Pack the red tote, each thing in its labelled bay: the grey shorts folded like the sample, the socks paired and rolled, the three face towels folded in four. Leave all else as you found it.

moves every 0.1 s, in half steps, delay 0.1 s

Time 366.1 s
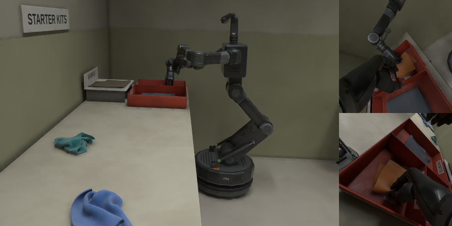C517 R508641902500600506497506400000t512535625i522549625m504551627r487547622l472549609e569596965 L519600858484599499506500400032t515477625i521430626m504429625r487429621l472427609e549560761

L496494492
hold
L503498499500500500500
hold
R503498499 Lt500498500i500501500r500501500l500501500
R503492499 L499498497501498498500t500499500m500501500
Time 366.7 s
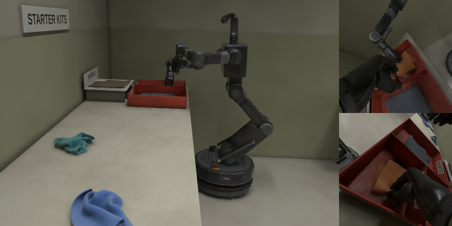C517 R508641902500600506497506400000t512535625i522549625m504551627r487547622l472549609e569596965 L518600857486599499506500400032t515477625i521430626m504429625r487429621l472427609e550560760

R503484497 L498496493501494498500
R502474494497500501500e496486505 L497496489501492496500m500501500
R502466492496500501500 L501494485501490496500
R502456492494500500500 L499494483502488494500
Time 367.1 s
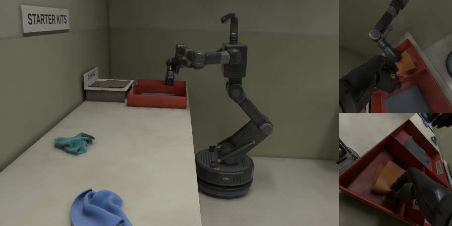C517 R508639902500600506497506400000t512535625i522549625m504551627r487547622l472549609e569595965 L517599856487599499509500400030t515476625i521431625m504430625r488430621l472428609e550560760

R503452490494500500500 L497492482502486494500
R504444489494500500500 L494490479504482493500
R503440484494500500500 L495490475504480493500
R502432482496502501500 L494490473505478491500
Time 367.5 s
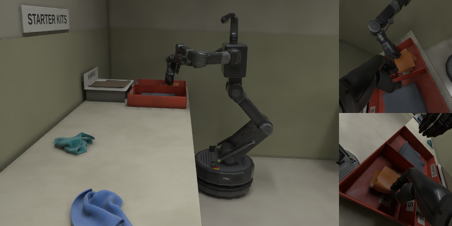C517 R508631900500600502497502400000t512535625i522549625m504551627r487547622l472549609e568592966 L517598852491600500518501402030t515476625i521431625m504430625r488430621l472428609e552560757

R501426477498504499500 L495490471503476490500
R500420473498506499500 L493490470504474489500
R497416470498508499500 L492490468504474489500
R495416469500508500500 L491490470506472489500
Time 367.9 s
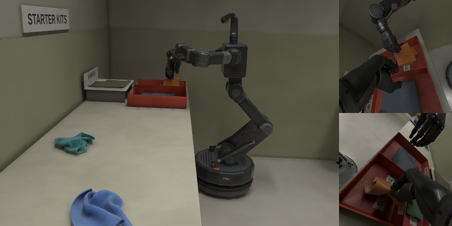C517 R508617896500600500495500400000t512535625i522549625m504552627r487547622l472549609e565588965 L515597847497600502534503406030t515476625i521431625m504430625r488430621l472428609e556559753

R495416471500510500500 L493490470506472489500e519490479
R495422475500516500500 L494492473506472489500
R497428484500524500500e486460498 L494492475504472487500
R496438492500532500500 L492494479504472487500
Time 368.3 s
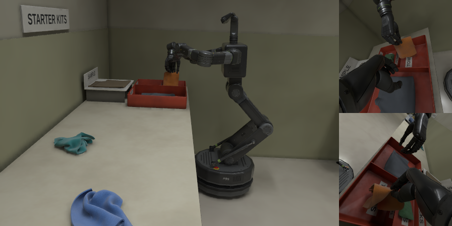C517 R507602890500600499488499401000t511535624i522549625m504552627r487547622l472549609e560581962 L514595841504600506550503414030t515476625i521431625m504430625r488430621l472428609e559558749

R494446498500538500500 L492494480504472489500
R494454500500542500500 L493496483506472489500
R494458498499542502500 L493496483510472489500
R496462499499540502500 L495498484514474490500
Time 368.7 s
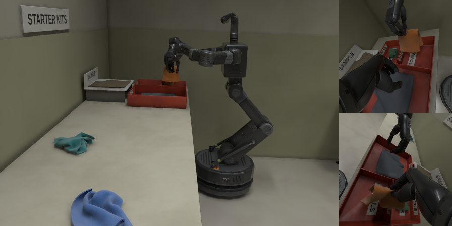C517 R505591889500600500465500406000t511536624i522549625m504552627r487547622l472549609e560575963 L512595837511599510566501425030t515476625i521431625m504430625r488430621l472428609e562558747

R496466499500540500500 L495500484516476490500
R496468499500542500500 L495500484518478491500
R496472499500542500500 L492498485520478492500
R498474499500542500500 L492498485520476492500
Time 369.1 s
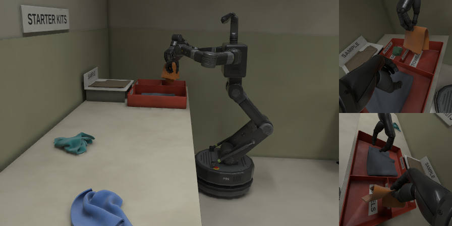C517 R504585889500600500441500419000t510536624i522548625m504552627r487547622l472549609e560571964 L511595835515596522577503436030t515476625i521431625m504430625r488430621l472428609e565559743

R498476499500540500500 L494500485518476491500
R501478498500540500500 L496500486518476491500
R501480498500540500500 L495500488518476491500
R501480498501542503500 L495500488518476491500
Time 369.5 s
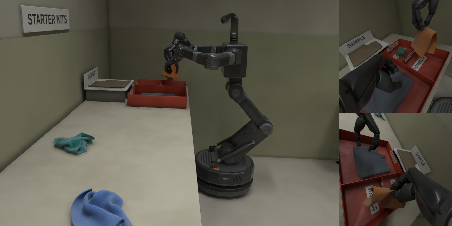C517 R503581888500600500422500438000t510536624i521548625m504552627r487547622l472549609e559568964 L509595832516592537586505450030t515476625i521431625m504430625r488430621l472428609e570561740

R500482500502542501500 L495498490518478491500
R500480500500540500500e491474489 L495498490520478492500
R502482501500540500500 L495500490520478492500
R503484499500538500500 L494500492517478493500
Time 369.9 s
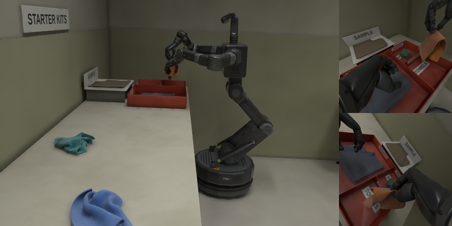C517 R503578888500600500408500461000t509536624i521548625m504552627r487547622l472549609e557564961 L508595830515585550593505464030t515476625i521431625m504430625r488430621l472428609e574563737

R503488499500536500500 L496500494515478492500
R500490500500534500500 L497498495515480492500
R502492501500532500500 L497500497515482494500
R502492501502528501500 L499500497512486495500
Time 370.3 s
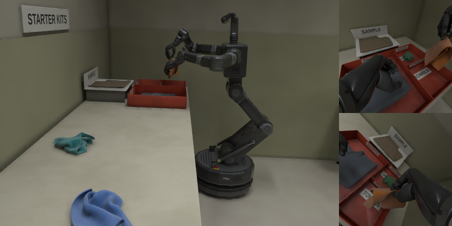C517 R503576887500600500401500484000t509536624i521547625m504552627r487547622l472549609e555560958 L507595829511579561598503478030t515476625i521431625m504430625r488430621l472428609e577564735

R502494501500524500500 L498500499510486495500
R501494503500520500500 L500498500508488494500
R503496503500518500500 L500498500508490496500
R504496501500514500500e497486495 L500498500507492498500
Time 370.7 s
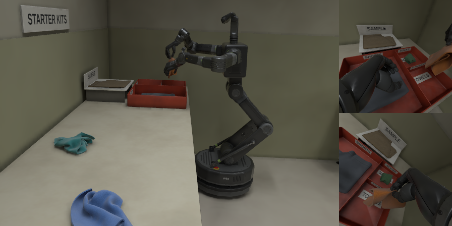C517 R503575887500600500400500501000t509536624i521547625m504552628r487547622l472549609e553559955 L506595829508574567599501488030t515476625i521431625m504430625r488430621l472428609e579564734

R504498501500510500500 L500498500505494497500
R502498501500506500500 L501498503503496499500
R501498503
hold
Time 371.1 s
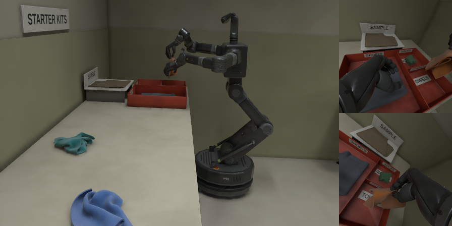C517 R503575887500600500400500509000t508536624i521547625m504552628r487547622l472549609e553557954 L505595829506571570600500492030t515476625i521431625m504430625r488430621l472428609e580565734

hold
hold
hold
hold
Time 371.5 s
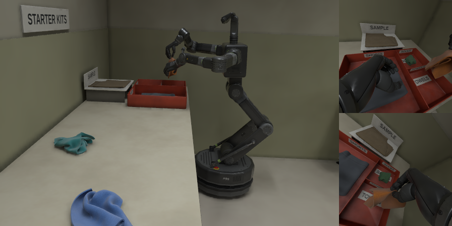C517 R503575887500600500400500509000t508536624i521547625m504552628r487547622l472549609e553557954 L505595829506571570600500492030t515476625i521431625m504430625r488430621l472428609e580565734

R503498503 L503496503
hold
hold
R503498503
hold
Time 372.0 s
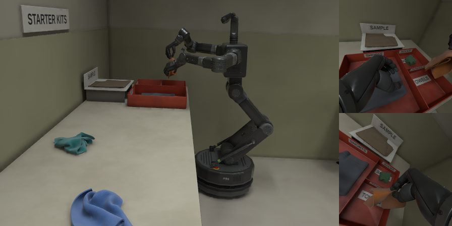C517 R503575887500600500400500509000t508536624i521547625m504552628r487547622l472549609e553557954 L505595829506571570600500492030t515476625i521431625m504430625r488430621l472428609e580565734

hold
hold
hold
hold
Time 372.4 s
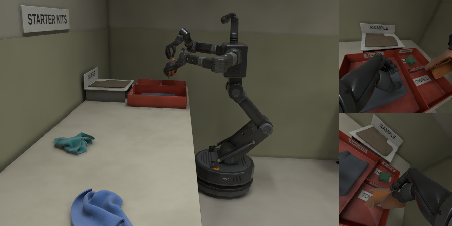C517 R503575888500600500400500509000t508536624i521547625m504552628r487547622l472549609e553557954 L505595829506571570600500492030t515476625i521431625m504430625r488430621l472428609e580565734

hold
L503498503
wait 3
B500501500
B500505500
B501509500
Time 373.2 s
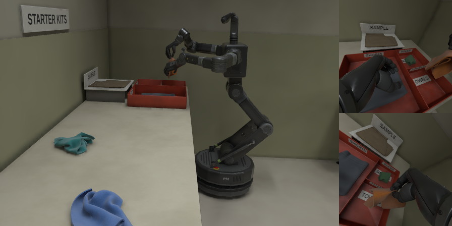C517 R503575887500600500400500509000t508536624i521547625m504552628r487547622l472549609e553557954 L505595829506571570600500492030t515476625i521431625m504430625r488430621l472428609e580565734

B501513501
B501518501
B501522501
B502526500
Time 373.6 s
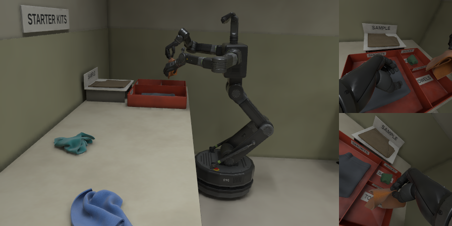C517 R502575882500600500400500509000t508536624i521547625m504552628r487547622l472549609e552557949 L505595823505571570600500492030t515476625i521431625m504430625r488430621l472428609e579565729

B502530501
B502534501
B502538502
B503541502
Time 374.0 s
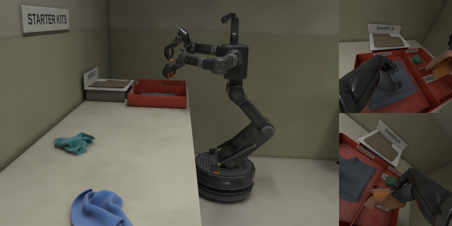C517 R500575869500600500400500508000t508536624i521547625m504552628r487547622l472549609e550557937 L503595810505571570600500492030t515476625i521431625m504430625r488430621l472428609e578565717

B503544502
B503547501
B503551501
B504554502
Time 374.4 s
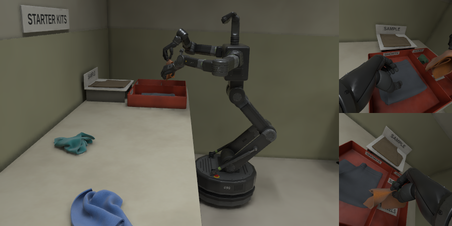C517 R497575850500600500400500508000t508536624i521547625m504552628r487547622l472549609e547557919 L501595791505571570600500493030t515476625i521431625m504430625r488430621l472428609e576565699

B504557502
B504559502
B504561502
B504563503
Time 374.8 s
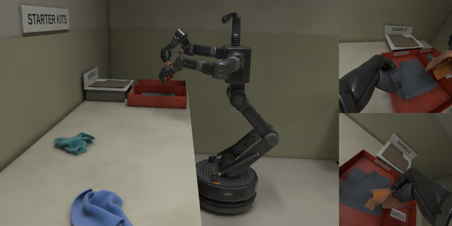C517 R494575826500600500400500507000t508536624i521547625m504552628r487547622l472549609e544557896 L497595767505571570600500493030t515476625i521431625m504430625r488430621l472428609e573565676

B504566503
B504567502
B504569502
B504569502
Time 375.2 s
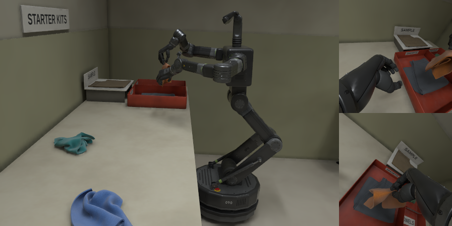C517 R491575798500600500400500507000t508536624i521547625m504552628r487547622l472549609e539557869 L494595740504571570600500494030t515476625i521431625m504430625r488430621l472428609e571565650

B504571503
B505572503
B505573503
B505572502
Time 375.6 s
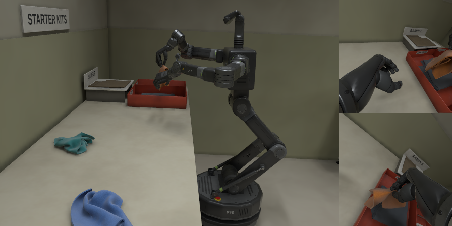C517 R487575768500600500400500506000t508536624i521547625m504552628r487547622l472549609e535557840 L491595710503571570600500495030t515476625i521431625m504430625r488430621l472428609e569565620

B504572502
B504571503
B504571503
B505571503
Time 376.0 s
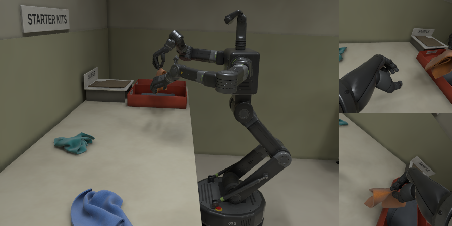C517 R483575738500600500400500505000t508536624i521547625m504552628r487547622l472549609e531557810 L488595679503571570600500496030t515476625i521431625m504430625r488430621l472428609e566565591

B505569502
B505568502
B504566502
B504565502
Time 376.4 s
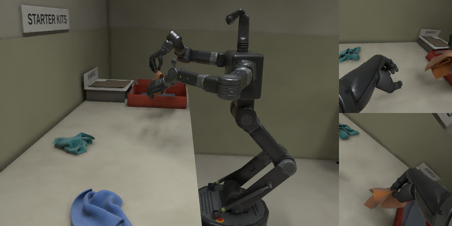C517 R480575712500600500400500505000t508536624i521547625m504552628r487547622l472549609e528557781 L485595654503571570600500496030t515476625i521431625m504430625r488430621l472428609e564565562

B504563503
B504561502
B503557502
B503555502
